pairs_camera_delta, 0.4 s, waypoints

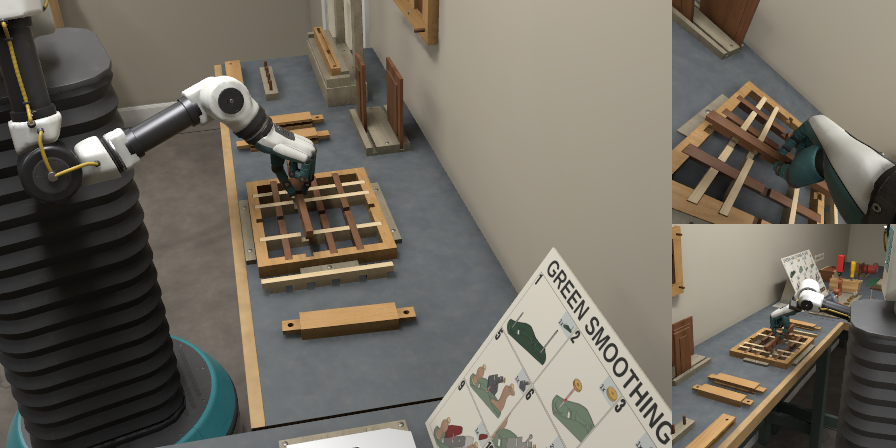R -70 -65 1425, 8 86 51, 99 -14 9, 1, tips 15 36 124, 16 58 125, 7 45 62, -10 43 56, -22 42 51. Base. Camera 797, -5 -83 -55

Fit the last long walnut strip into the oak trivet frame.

position x=+0 y=+4 z=-4 rotation rx=+0.2 ry=-0.2 rz=-0.1 grip=-1 thumb thumb_x=+2 thumb_y=+13 thumb_z=-4 index index_x=+2 index_y=-12 index_z=-4 middle middle_x=+0 middle_y=+0 middle_z=+0 ring ring_x=+0 ring_y=+0 ring_z=+0 little little_x=+1 little_y=-1 little_z=+2
